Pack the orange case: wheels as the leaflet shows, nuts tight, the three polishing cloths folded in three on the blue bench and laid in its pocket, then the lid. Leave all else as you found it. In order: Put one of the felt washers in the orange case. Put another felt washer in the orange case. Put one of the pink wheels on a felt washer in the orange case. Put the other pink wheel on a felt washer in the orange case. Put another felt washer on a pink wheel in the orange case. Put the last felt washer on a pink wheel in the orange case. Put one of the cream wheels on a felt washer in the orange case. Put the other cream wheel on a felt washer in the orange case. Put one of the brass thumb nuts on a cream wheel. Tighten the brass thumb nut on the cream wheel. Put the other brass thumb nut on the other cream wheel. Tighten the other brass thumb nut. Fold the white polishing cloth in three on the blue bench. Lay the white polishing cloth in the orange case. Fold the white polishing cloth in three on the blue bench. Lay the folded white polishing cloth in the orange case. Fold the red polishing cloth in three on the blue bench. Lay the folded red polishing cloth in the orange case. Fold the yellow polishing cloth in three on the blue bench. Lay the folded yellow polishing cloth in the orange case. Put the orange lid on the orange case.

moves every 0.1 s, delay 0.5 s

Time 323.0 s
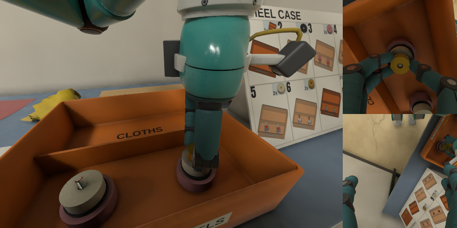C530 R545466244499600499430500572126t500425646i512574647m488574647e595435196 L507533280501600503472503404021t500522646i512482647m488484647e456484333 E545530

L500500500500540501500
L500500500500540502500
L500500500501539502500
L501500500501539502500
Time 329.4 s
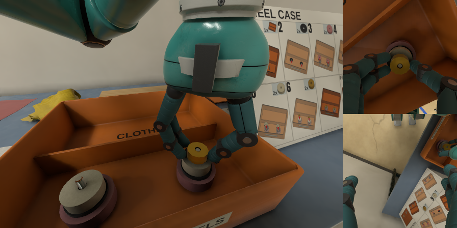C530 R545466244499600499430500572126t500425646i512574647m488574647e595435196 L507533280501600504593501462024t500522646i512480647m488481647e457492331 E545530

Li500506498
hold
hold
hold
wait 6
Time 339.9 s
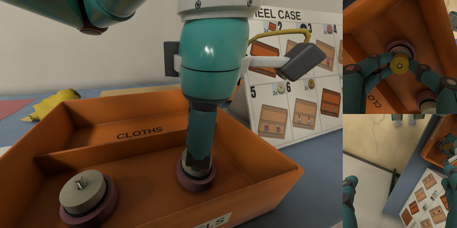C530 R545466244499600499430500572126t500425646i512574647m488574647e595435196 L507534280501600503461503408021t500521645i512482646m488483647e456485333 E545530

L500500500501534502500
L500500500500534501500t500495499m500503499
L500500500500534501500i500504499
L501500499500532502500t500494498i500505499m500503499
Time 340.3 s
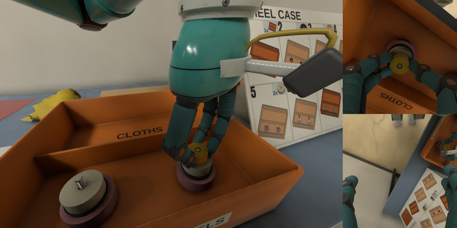C530 R545466244499600499430500572126t500425646i512574647m488574647e595435196 L507534280501600502421502439021t500521645i512482646m488483647e456483333 E545530

L500500499500523501500t500493498
L499500500500515501500i500506498
L499500501500512501500
L500500500500511501500i500507498
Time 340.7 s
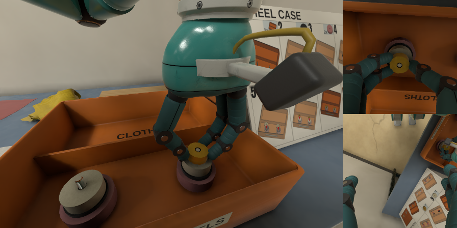C530 R545466244499600499430500572126t500425646i512574647m488574647e595435196 L507534281501600502402501478022t500521646i512482647m488484646e456482333 E545530

L500500500500511500500
L500500499500511500500
L500500500501511501500
L500500500501512501500
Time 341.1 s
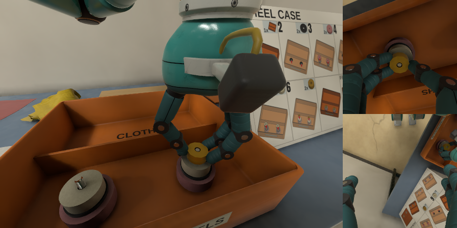C530 R545466244499600499430500572126t500425646i512574647m488574647e595435196 L507534281500600502401500513020t500520645i512480647m488484646e456480334 E545530

L500500500500510500500
L500500500500506500500
hold
hold
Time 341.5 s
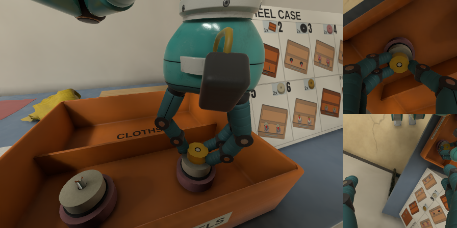C530 R545466244499600499430500572126t500425646i512574647m488574647e595435196 L507533281500600503404499529020t500520645i512480647m488485646e456480334 E545530

Lt500497499i500506499m500501500
Lt500499500i500501500m500501500
Lt500501500i500499500m500499500
Lt500502500i500497500m500497500
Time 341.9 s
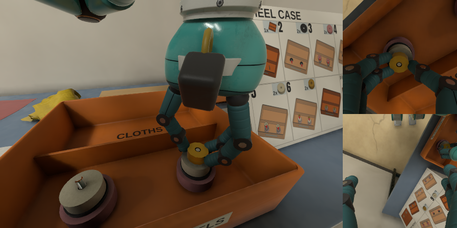C530 R545466244499600499430500572126t500425646i512574647m488574647e595435196 L507533281500600503407499538020t500520645i512480647m488485646e456479334 E545530

Lt500503500i500496500m500496500
Li500497500
hold
hold
Lm500497500
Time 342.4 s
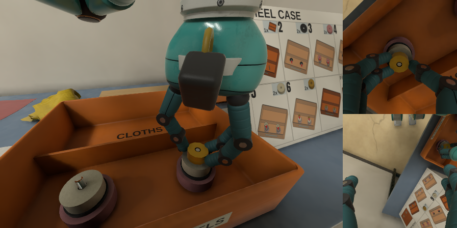C530 R545466244499600499430500572126t500425646i512574647m488574647e595435196 L507533281500600503407499538022t500521646i512479647m488484646e456479334 E545530

Li500501500
Lm500497500
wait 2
L500500500500496500500
L500500500500484499500
L500500500500474499500
L501500500499470499500
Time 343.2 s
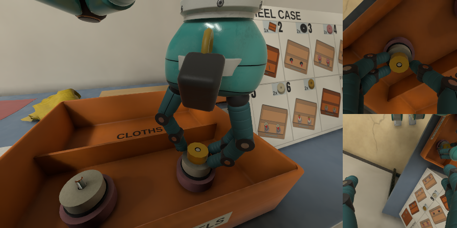C530 R545466244499600499430500572126t500425646i512574647m488574647e595435196 L507533281500600503408499538029t500524646i512477647m488478646e456479334 E545530

L501500499499469498500
L500500499500470498500
L500500500500470499500
L501500500500470499500
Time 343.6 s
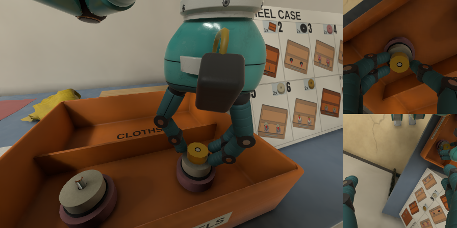C530 R545466244499600499430500572126t500425646i512574647m488574647e595435196 L507533281500600503402500517029t500524646i512477647m488477646e456480334 E545530

L501500500500470499500
L500500500499470498500
L500500500499469498500
L500500500500469499500t500499499
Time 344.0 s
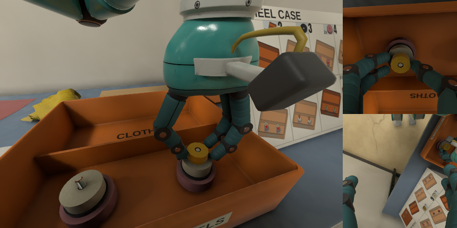C530 R545466244499600499430500572126t500425646i512574647m488574647e595435196 L507533281501600503403501477030t500524646i512477647m488477646e456481333 E545530

L501500500500470499500
L501500500500470498500
L500500500500469498500
L500500500500469499500
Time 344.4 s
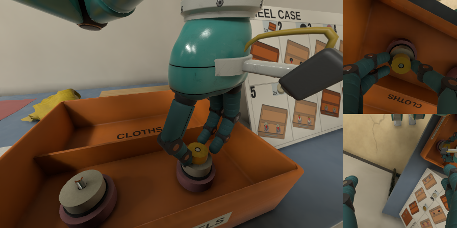C530 R545466244499600499430500572126t500425646i512574647m488574647e595435196 L508533281501600502427502431030t500524646i512477647m488477646e456483333 E545530

L500500500499470499500
L500500500499470499500t500499500
L500500500500469499500
L500500500500469498500t500498500
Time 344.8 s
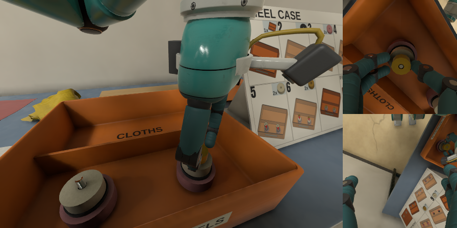C530 R545466244499600499430500572126t500425646i512574647m488574647e595435196 L508533281501600503460503408030t500524645i512477647m488477646e456485333 E545530

L500500500500470498500
L499500500500470499500t500500501
L499500500500470499500
L500501500500470499500t500501500
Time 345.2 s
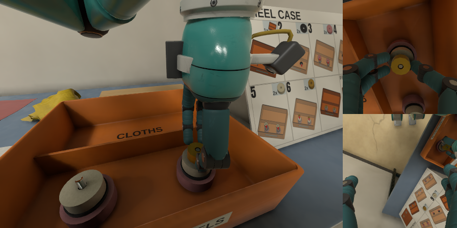C530 R545466244499600499430500572126t500425646i512574647m488574647e595435196 L508533281501600503506503400030t500524645i512477647m488477646e456487332 E545530

L500501500499469499500
L500500500499469498500
L500500500500470498500
L500500500500474499500
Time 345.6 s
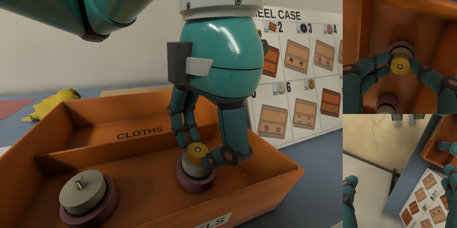C530 R545466244499600499430500572126t500425646i512574647m488574647e595435196 L508533281501600504550503413029t500523646i512477647m488477646e456489332 E545530

L500500500500485500500
L499500500500495500500
hold
L500500500
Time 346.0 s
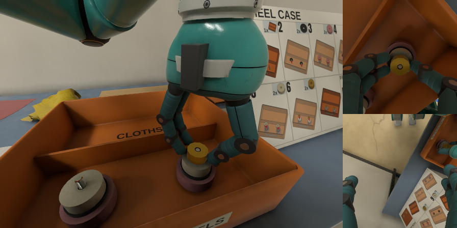C530 R545466244499600499430500572126t500425646i512574647m488574647e595435196 L508534281502600504587501450030t500524645i512477647m488477646e456491331 E545530

hold
hold
hold
Lt500495500i500506499m500505500
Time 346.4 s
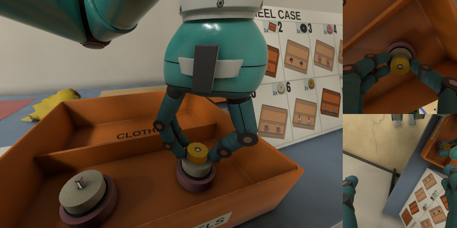C530 R545466244499600499430500572126t500425646i512574647m488574647e595435196 L507534281501600504593500463030t500524645i512477647m488477646e456492331 E545530

hold
Li500506500
Lt500501500i500505500m500501500
Li500505500m500499500
Lt500499500i500501500m500501500
Lt500494499i500502499m500503499
Li500502499m500504499
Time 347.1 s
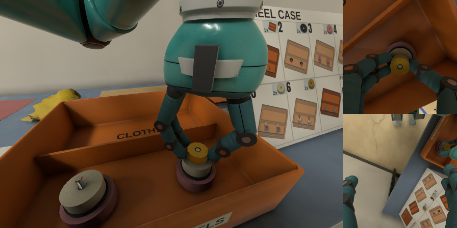C530 R545466244499600499430500572126t500425646i512574647m488574647e595435196 L508533280501600504593500462023t500522646i512482646m488480647e456492331 E545530

Lm500503499
hold
Lt500495498i500503499m500504499
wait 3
L500500500500505500500
L500500500500520501500
L500500500500533502500
L500500500500539502500t500494498i500504499
L499500499500540502500t500493498m500504499
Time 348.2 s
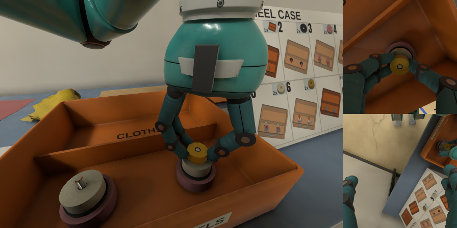C530 R545466244499600499430500572126t500425646i512574647m488574647e595435196 L507534281501600504593500462021t500521646i512484647m488481647e456492331 E545530

L499500500501540502500t500492498
L500500501501537501500
L501500501500527501500
L500500500500518501500
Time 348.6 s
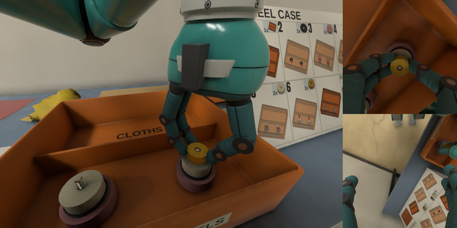C530 R545466244499600499430500572126t500425646i512574647m488574647e595435196 L508533281501600504575502433021t500521646i512484647m488482646e456491331 E545530

L498500500500514501500
L499500500500513501500
L500500500500513501500
L499500500500513501500
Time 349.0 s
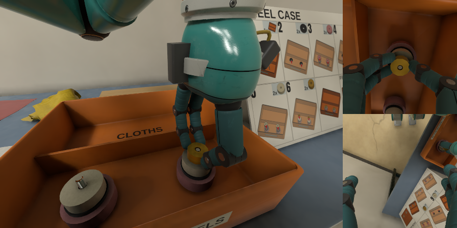C530 R545466244499600499430500572126t500425646i512574647m488574647e595435196 L508534281502600504528503404020t500521646i512485646m488482647e456488332 E545530

L499500500500498500500
hold
Li500502499m500506498
hold
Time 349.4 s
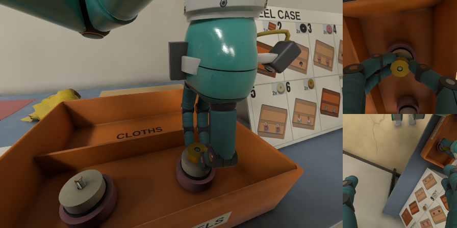C530 R545466244499600499430500572126t500425646i512574647m488574647e595435196 L509533280501600503504503400019t500520646i512487646m488481647e457487332 E545530

hold
L500500500500500500500t500495498i500501499m500505498
Lt500498499i500501500m500502499
Lt500501500i500499500m500499500
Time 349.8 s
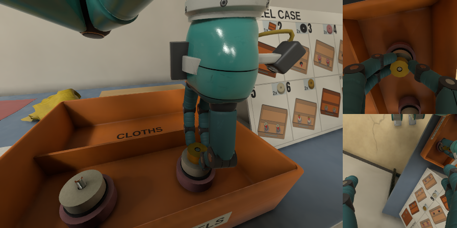C530 R545466244499600499430500572126t500425646i512574647m488574647e595435196 L509534280501600503506503400019t500520646i512488646m488480647e457487332 E545530

Lt500502500i500498500m500498500
Lt500503500i500496500m500497500
Lt500504500i500495500m500496500
Lm500497500
Lt500501500i500494501m500499500
Li500495501
Lt500499500m500501500
hold
Li500498500
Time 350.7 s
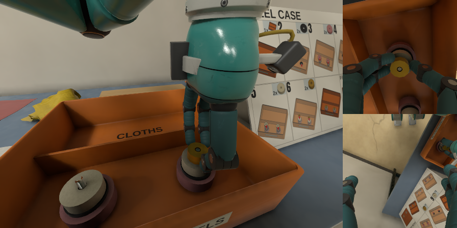C530 R545466244499600499430500572126t500425646i512574647m488574647e595435196 L509533280501600503506503400028t500525646i512483646m488476647e457487332 E545530

hold
hold
L499500500500494500500
L499500500500482499500
L498500500500473499500
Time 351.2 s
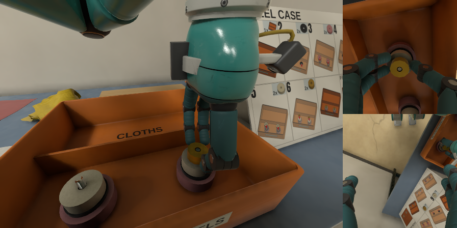C530 R545466244499600499430500572126t500425646i512574647m488574647e595435196 L509533280501600503506503400030t500524646i512478646m488477647e457487332 E545530

L498500500500470499500
L499500500499470498500
L499500500499470498500
L499500500500469499500
L500500500500469499500
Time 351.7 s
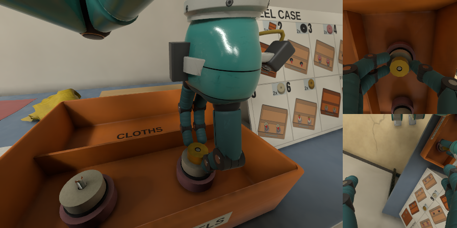C530 R545466244499600499430500572126t500425646i512574647m488574647e595435196 L508533280502600503524503403030t500524646i512477646m488477647e457487332 E545530

L500500500500470499500
L499500500500476499500
L500500500500487499500
L500500500
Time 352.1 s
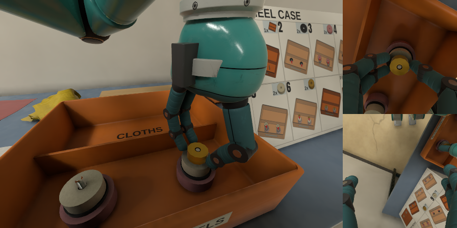C530 R545466244499600499430500572126t500425646i512574647m488574647e595435196 L508533280501600504569502428030t500524646i512477646m488477647e456490331 E545530

hold
hold
L499500501
hold
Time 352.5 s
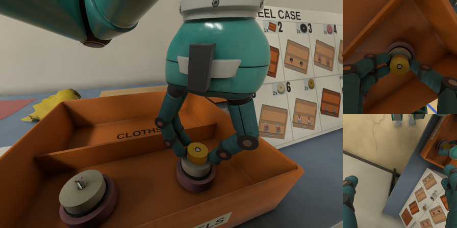C530 R545466244499600499430500572126t500425646i512574647m488574647e595435196 L508533280501600504589501454030t500524646i512477646m488477647e457491331 E545530

hold
hold
Lt500494500i500505500m500505500
hold
Lt500494500m500505500
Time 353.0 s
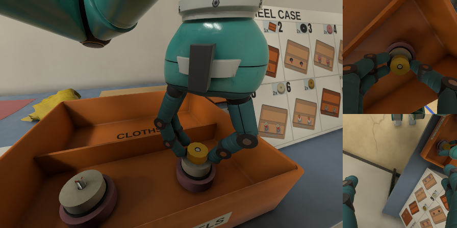C530 R545466244499600499430500572126t500425646i512574647m488574647e595435196 L507533281502600504589500455030t500524646i512477646m488477647e456492331 E545530

Lt500500499i500505500m500505500
Li500505500m500501500
hold
Li500505500
Lt500496499i500502499m500504499
Lt500493498i500503498m500506498
